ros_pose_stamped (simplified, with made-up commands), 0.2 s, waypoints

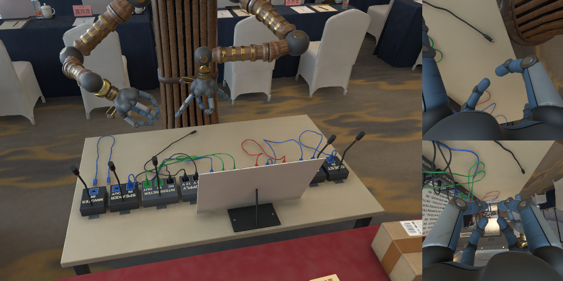R 564 -239 217, 5 78 -62, -58 53 61, 38, tips 0 -29 179, 29 0 179, 0 29 179, -28 0 179. L 431 10 137, 0 1 -100, -95 -31 0, 23, tips 0 21 163, 146 0 157, 0 -22 163, -146 0 157. Base. Camera 1768 -221 965, -79 15 -60, 19 98 0
right_pose: {position: {x: 0.5643, y: -0.2392, z: 0.2173}, orientation: {x: -0.267, y: 0.861, z: 0.405, w: 0.155}}
right_gripper: {position: 0.0384}
right_thumb: {thumb_x: 0.0000, thumb_y: -0.0290, thumb_z: 0.1787}
right_index: {index_x: 0.0290, index_y: -0.0001, index_z: 0.1789}
right_middle: {middle_x: 0.0001, middle_y: 0.0290, middle_z: 0.1787}
right_ring: {ring_x: -0.0285, ring_y: 0.0000, ring_z: 0.1791}
left_pose: {position: {x: 0.4312, y: 0.0096, z: 0.1373}, orientation: {x: -0.810, y: 0.586, z: 0.002, w: 0.001}}
left_gripper: {position: 0.0234}
left_thumb: {thumb_x: 0.0000, thumb_y: 0.0213, thumb_z: 0.1629}
left_index: {index_x: 0.1461, index_y: -0.0001, index_z: 0.1574}
left_middle: {middle_x: 0.0001, middle_y: -0.0216, middle_z: 0.1628}
left_ring: {ring_x: -0.1457, ring_y: 0.0001, ring_z: 0.1573}
base: {forward: 0.0000, left: 0.0000, turn_left: 0.000}

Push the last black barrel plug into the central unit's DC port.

right_pose: {position: {x: 0.5280, y: -0.2664, z: 0.2245}, orientation: {x: -0.328, y: 0.798, z: 0.467, w: 0.196}}
right_gripper: {position: 0.0388}
right_thumb: {thumb_x: 0.0000, thumb_y: -0.0289, thumb_z: 0.1787}
right_index: {index_x: 0.0291, index_y: -0.0001, index_z: 0.1789}
right_middle: {middle_x: 0.0000, middle_y: 0.0291, middle_z: 0.1787}
right_ring: {ring_x: -0.0283, ring_y: 0.0000, ring_z: 0.1789}
left_pose: {position: {x: 0.4115, y: -0.0359, z: 0.0847}, orientation: {x: -0.840, y: 0.543, z: -0.001, w: 0.000}}
left_gripper: {position: 0.0228}
left_thumb: {thumb_x: 0.0000, thumb_y: 0.0210, thumb_z: 0.1632}
left_index: {index_x: 0.1458, index_y: -0.0001, index_z: 0.1576}
left_middle: {middle_x: 0.0001, middle_y: -0.0210, middle_z: 0.1631}
base: {forward: 0.0000, left: -0.0007, turn_left: 0.000}
